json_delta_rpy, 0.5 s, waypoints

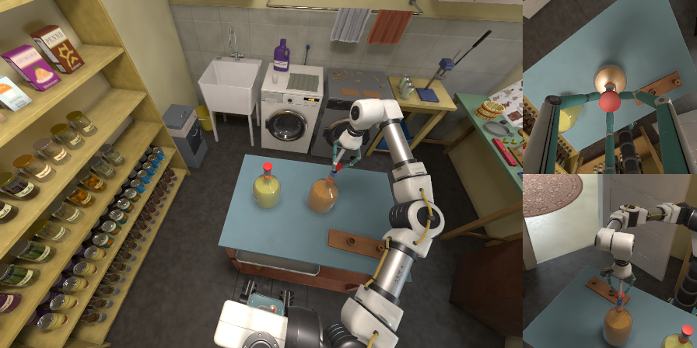R 667 -189 364, 0 0 -100, -86 -52 0, 39, tips 0 -26 198, 22 13 198, -22 13 199. Base. Camera 57 10 1067, 56 14 -82, 24 -97 0

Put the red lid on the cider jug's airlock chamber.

{"arm": {"position": {"x": -1.1, "y": 0.6, "z": -19.7}, "rotation": {"roll": -0.1, "pitch": 0.5, "yaw": 0.0}, "grip": 0.14, "thumb": {"thumb_x": 0.0, "thumb_y": 0.6, "thumb_z": 0.1}, "index": {"index_x": -3.5, "index_y": -1.1, "index_z": -0.8}, "middle": {"middle_x": 3.0, "middle_y": -0.7, "middle_z": -0.9}}, "base": {"forward": 0.0, "left": 0.2, "turn_left": 0.0}}
